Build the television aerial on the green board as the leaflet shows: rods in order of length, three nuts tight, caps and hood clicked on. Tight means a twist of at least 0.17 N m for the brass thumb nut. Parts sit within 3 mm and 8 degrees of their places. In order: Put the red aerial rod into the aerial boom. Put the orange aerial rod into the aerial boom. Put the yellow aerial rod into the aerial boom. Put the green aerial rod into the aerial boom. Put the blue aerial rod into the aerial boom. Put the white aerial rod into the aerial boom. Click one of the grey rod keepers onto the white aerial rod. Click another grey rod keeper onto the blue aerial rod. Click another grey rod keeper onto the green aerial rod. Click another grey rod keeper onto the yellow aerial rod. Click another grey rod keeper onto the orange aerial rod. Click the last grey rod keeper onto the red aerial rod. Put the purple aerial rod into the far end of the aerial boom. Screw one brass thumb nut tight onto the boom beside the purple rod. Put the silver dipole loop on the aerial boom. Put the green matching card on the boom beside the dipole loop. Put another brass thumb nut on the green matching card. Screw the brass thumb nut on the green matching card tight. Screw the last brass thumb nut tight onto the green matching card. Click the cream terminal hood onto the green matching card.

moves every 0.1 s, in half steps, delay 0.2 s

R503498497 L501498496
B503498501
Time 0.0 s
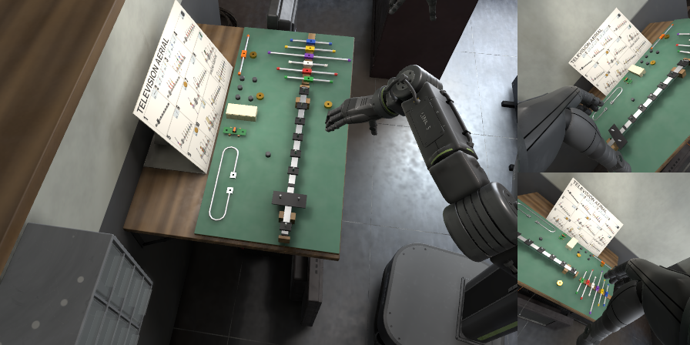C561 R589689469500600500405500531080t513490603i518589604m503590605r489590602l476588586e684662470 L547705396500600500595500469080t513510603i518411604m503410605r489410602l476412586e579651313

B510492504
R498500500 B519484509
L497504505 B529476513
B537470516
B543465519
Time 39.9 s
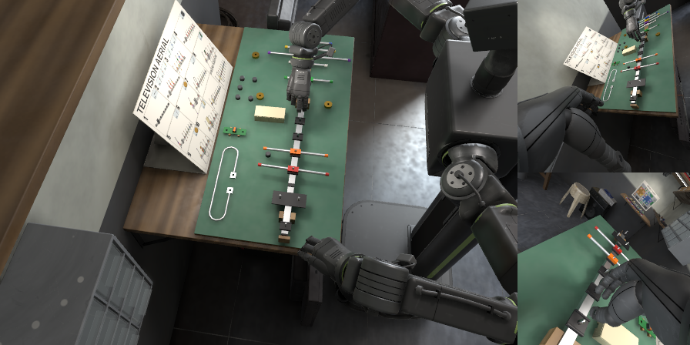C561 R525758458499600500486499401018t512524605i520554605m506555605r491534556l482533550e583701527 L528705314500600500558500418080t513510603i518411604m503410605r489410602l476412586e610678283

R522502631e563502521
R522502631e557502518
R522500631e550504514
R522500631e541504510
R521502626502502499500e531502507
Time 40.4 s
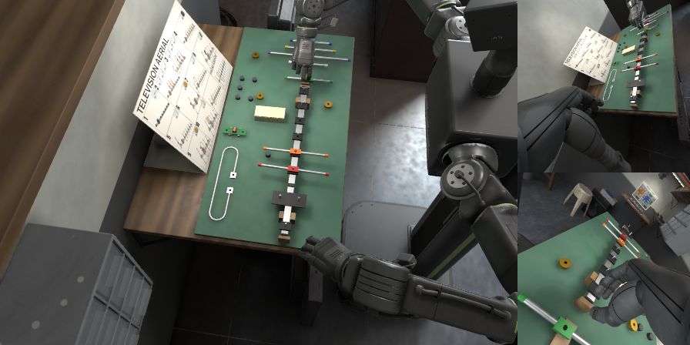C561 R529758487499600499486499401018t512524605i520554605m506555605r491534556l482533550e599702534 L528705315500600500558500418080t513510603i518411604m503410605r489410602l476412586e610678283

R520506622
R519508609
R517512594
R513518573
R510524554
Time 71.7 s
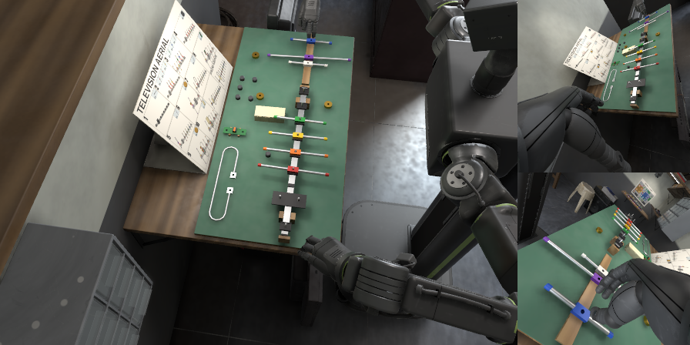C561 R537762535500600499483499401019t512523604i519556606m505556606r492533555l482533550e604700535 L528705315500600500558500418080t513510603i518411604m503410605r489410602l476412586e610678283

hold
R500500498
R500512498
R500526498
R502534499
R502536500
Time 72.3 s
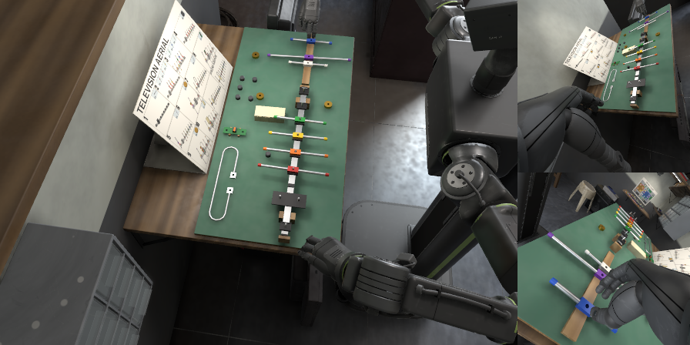C561 R537764536500600500483500401019t512523604i519556606m505556606r492533555l482533550e604700535 L528705315500600500558500418080t513510603i518411604m503410605r489410602l476412586e610678283

R502530500
R502524499
R502512499
hold
hold
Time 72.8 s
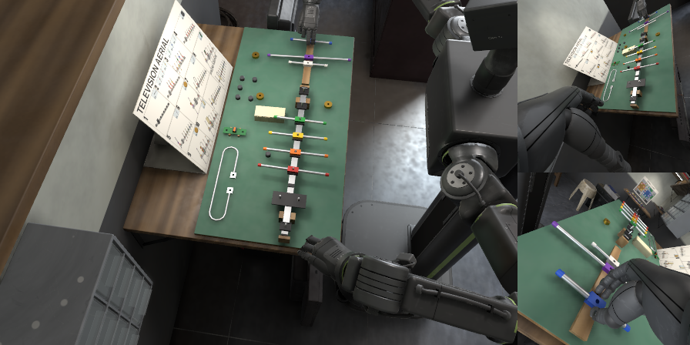C561 R537771536500600500483500401019t512523604i519556606m505556606r492533555l482533550e602702534 L528705315500600500558500418080t513510603i518411604m503410605r489410602l476412586e610678283

Rt501502501i500496500m500496500
Rt501504501i500494500m500494500
hold
Rt500505499i500497499m500497499
Rt501516494i499493497m499493496r500501498l500500499
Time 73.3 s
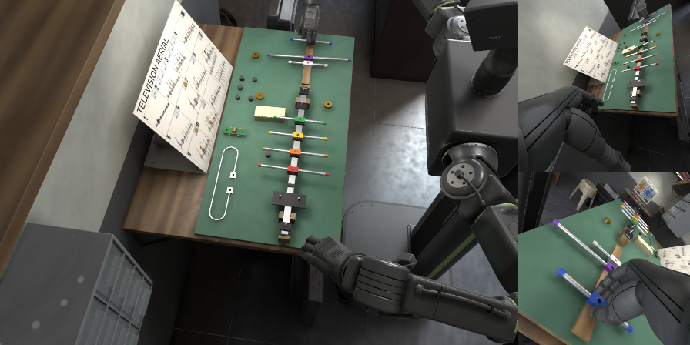C561 R537772536500600500483500401014t513525605i520552606m505552606r492533555l482533550e602703534 L528705315500600500558500418080t513510603i518411604m503410605r489410602l476412586e610678283

R502500500t503525489i498489495m499489494r500500497l500500498
R502494499t502521491i499490496m499490495
R501472494t503525489i498487495m500488494r500500498l501500498
R499446485t503528487i498484494m500486493r500500498l501500498
R494432457t503529486m499485492r500500498
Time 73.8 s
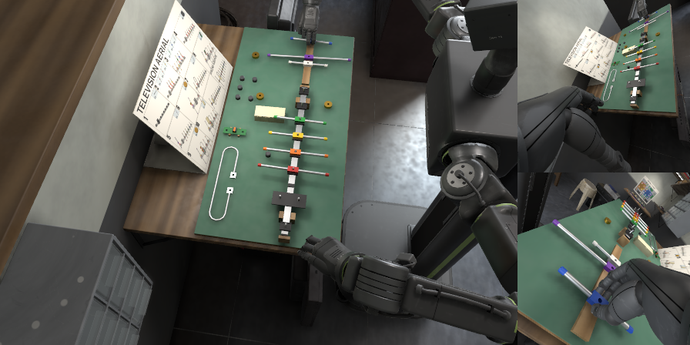C561 R537772536500600500483500401010t513528604i520551605m505551605r492533553l482533548e602703534 L528705315500600500558500418080t513510603i518411604m503410605r489410602l476412586e610678283

R489434425t503528487i498486494m498486493r500500498l500500498
R485450400t504525489i497488495m498487494r500500498l500500498e512482501
R484468387t504523491i497489496m500489495r500500498e498484500
R483484381t503521491i498490496m500490495r500501498l500501498
R482494378498498500500t503519493i499491497m500491496
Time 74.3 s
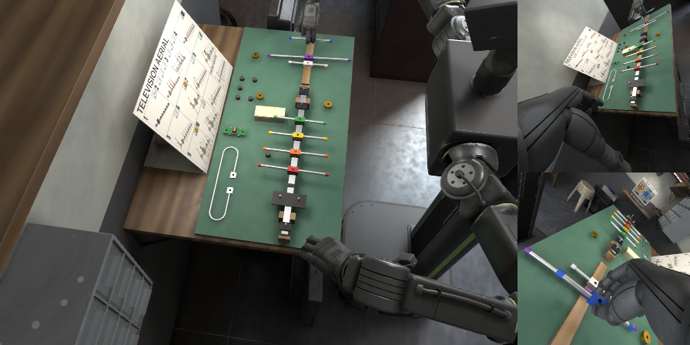C561 R534759522500600501483501401010t512527604i520550605m505550605r492533550l482533545e606699535 L528705315500600500558500418080t513510603i518411604m503410605r489410602l476412586e610678283

R482496376t502518493m500492496r500501499
R482498376r500501499l500501499e462484489
R484500377t502517494 Le500500500
R484500379t502518493m499491496
R483500383t502520492i498490496m499490495r499501499
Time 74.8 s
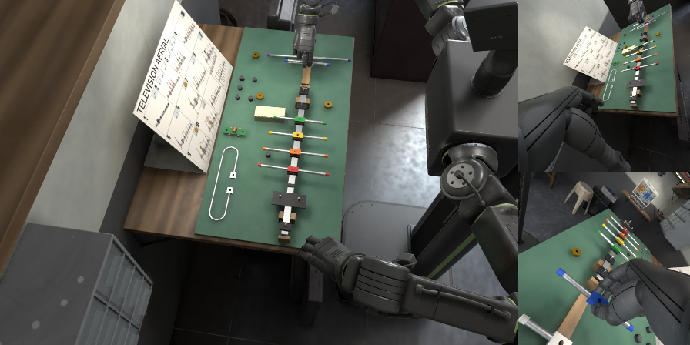C561 R530758494500600501484501401011t513527604i520551605m506551605r492535548l482535543e601697534 L528705315500600500558500418080t513510603i518411604m503410605r489410602l476412586e610678283

R485502390
R486502402t502521491i498489495m499489495
R489502417t503523490i498488495
R491504434t503525489i498487495m500488494
R496504448t503527488i498486495m500487494
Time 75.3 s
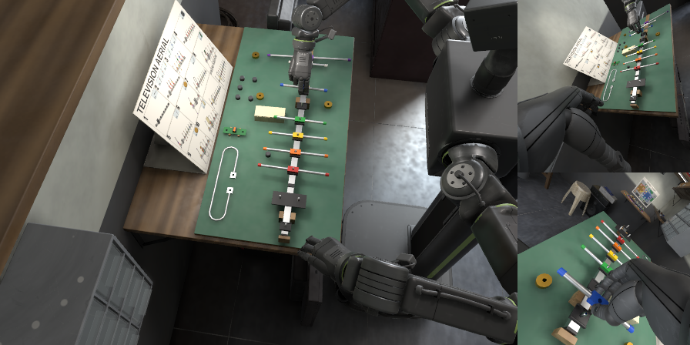C561 R526758469501600501484501401010t513527604i519551605m505551605r491536547l482535543e589692529 L528705315500600500558500418080t513510603i518411604m503410605r489410602l476412586e610678283

R497504468t503528487i498485494m500486493
Rt503527487
Rt503526488i499486494m499487494
Rt503524490i499487495m497488495
Rt503523490i499488495
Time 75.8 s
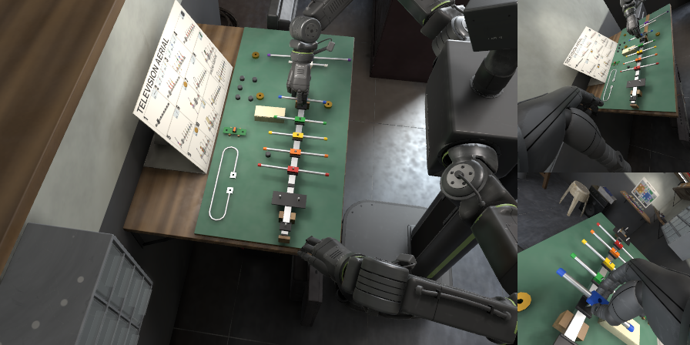C561 R525759461500600500484500401010t513528604i518550605m507550605r491536547l482535543e582691525 L528705314500600500558500418080t513510603i518411604m503410605r489410602l476412586e610678283

Rt503522491i498489496m498489495
Rt502520492i499490496m500490495
R504502501t502519493m500491496
R504506499t502518493
R504510499i498491497
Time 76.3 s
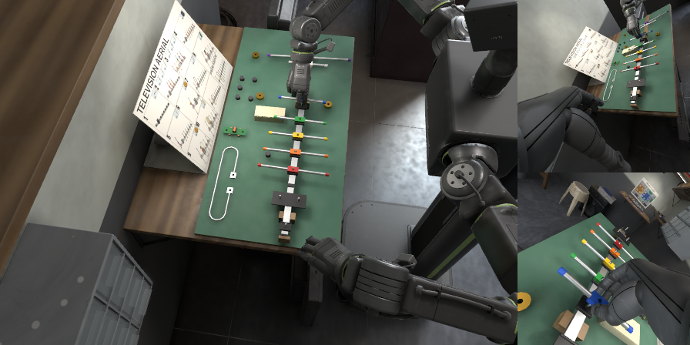C561 R525759461500600500484500401010t513527604i520551605m505550605r491536547l482535543e582692525 L528705314500600500558500418080t513510603i518411604m503410605r489410602l476412586e610678283

R502510499
R502508500500500502500t502521492i498490496m500490495
R502508500t503522491i499488496m500489495
R504508501t503523490i499488495
R504510501m500489494
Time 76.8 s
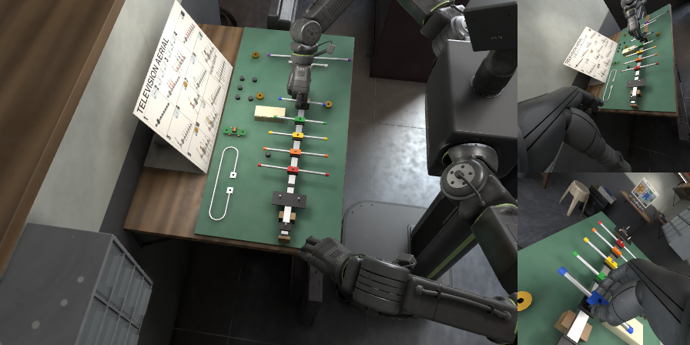C561 R525761460500600500484500401010t513527604i519551605m505550605r491536547l482535543e582692525 L528705315500600500558500418080t513510603i518411604m503410605r489410602l476412586e610678283

R502512500t502523491
R502512500m499489495
R502512500t502517494i498492497m499492496e495498497
Rt501506498i499498499m500497499
Rt501500500i500501500m501500500
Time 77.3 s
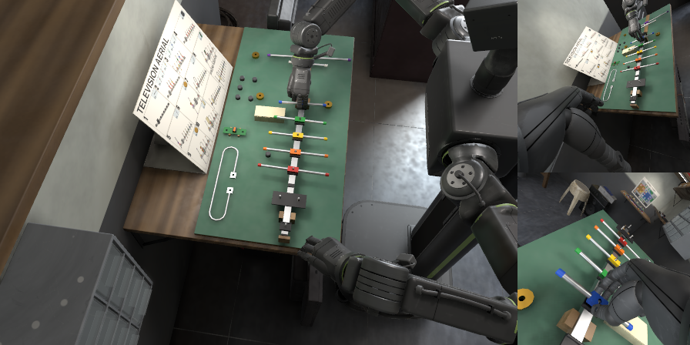C561 R525764461500600500484500401010t512527604i520550605m505550605r491536547l482535543e581694525 L528705315500600500558500418080t513510603i518411604m503410605r489410602l476412586e610678283

R502500500t500499500i501501500m500501500
Rt500499500i501502500m500502500
Rt500499499i500503500m500503500
Rt500498499m500504500
Rm500502500
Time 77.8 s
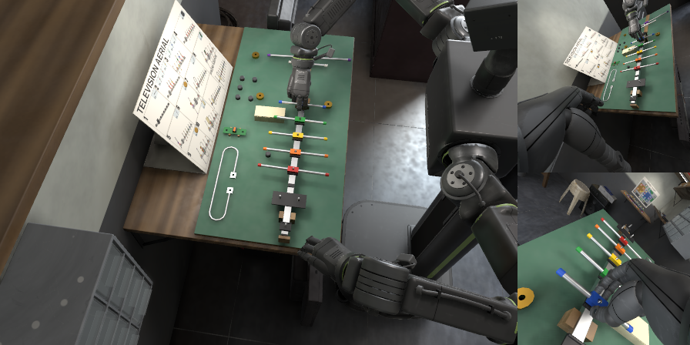C561 R525764460500600500484500401015t513524604i521552605m506552605r491536547l482535543e581693525 L528705315500600500558500418080t513510603i518411604m503410605r489410602l476412586e610678283

Rt500499500m500502500r500500501l500500501
Ri500501500r500500503l500499503
Rt500500501r500499503l501497503
Rr500498505l500499503
Rr500499504
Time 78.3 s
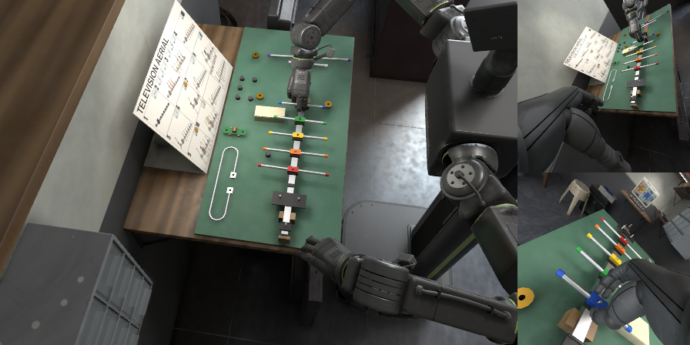C561 R525764460500600500484500401020t512523604i520555605m506555605r491535549l482534544e581693525 L528705315500600500558500418080t513510603i518411604m503410605r489410602l476412586e610678283

Rr500500503l500500502
R503496503t500502500i500499500m499499500r500500503l501499504
R505478514t501507498i499498499m499497499l501499503
R507460530t500502500i500499500m500499500
R513464567t501507498i499498500m500497499
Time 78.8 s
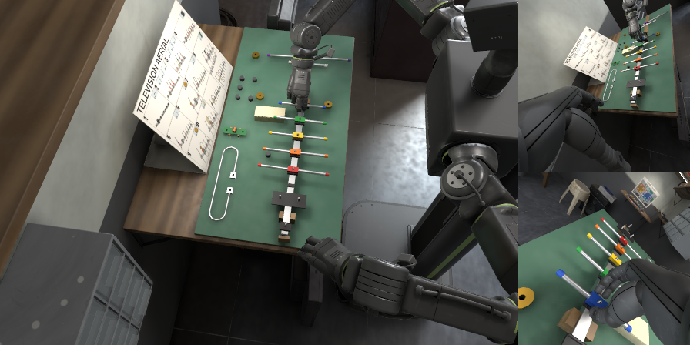C561 R525764461500600500484500401019t513524604i520555605m505555605r491534554l482533549e581693525 L528705315500600500558500418080t513510603i518411604m503410605r489410602l476412586e610678283

R519478601t501514496i499494499m500493498r500500498l500501498
R522492624t500497501i500500501m500500501r500500501l500500501e571518531
R522498631t499493502r500500501l500500501e566516526
R523502629r500500501e557516520
R521504620m500502500e548512514
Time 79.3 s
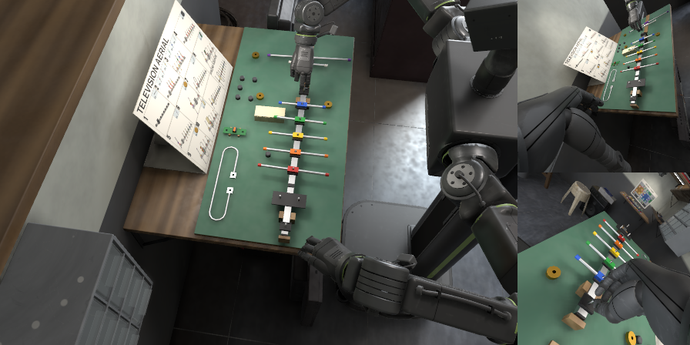C561 R528758480499600499484499401007t513531603i519552605m505551604r491534555l482533549e593695531 L528705315500600500558500418080t513510603i518411604m503410605r489410602l476412586e610678283

R520510607i500501500
R517512592
R514520571
R511524550
R506518526
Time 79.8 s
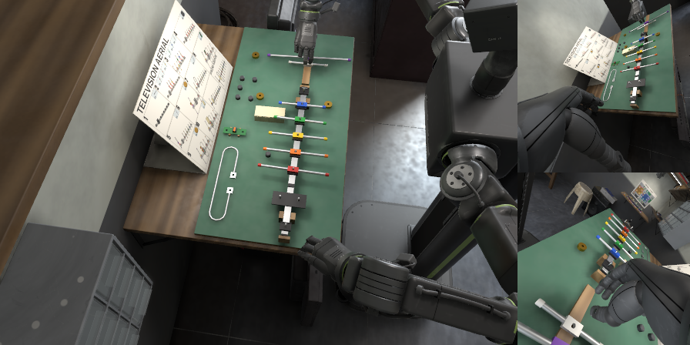C561 R532760505499600499484499401017t512525604i520554606m505554605r491534556l482533550e604698534 L528705315500600500558500418080t513510603i518411604m503410605r489410602l476412586e610679283

R504508511
hold
hold
R502512500
R500526500
R500534500
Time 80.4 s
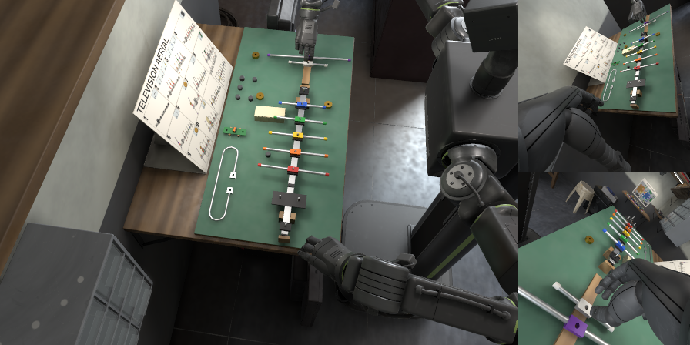C561 R533763510500600500484500401017t512525604i520554606m505554605r491534556l482533550e605699535 L528705315500600500558500418080t513510603i518411604m503410605r489410602l476412586e610679283

R502534500
R502528500
R502520500
R502510500
Rt500497500i500502500m500503500
